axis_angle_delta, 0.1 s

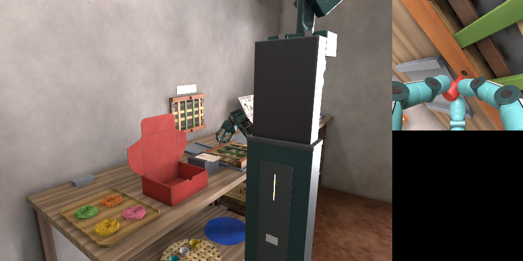R 239 512 81, 4 54 -84, -90 -35 -26, 13, tips 0 -18 151, 8 4 151, -16 9 152. Base. Camera -971 -324 492, 74 63 -23, 65 -76 -3

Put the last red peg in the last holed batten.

position: -0.1 0.0 -0.5; gripper: 0.0; thumb: 0.0 0.5 -0.3; index: 0.1 -0.1 0.0; middle: 0.6 -0.8 -0.4
base: 0.0 0.0 0.0
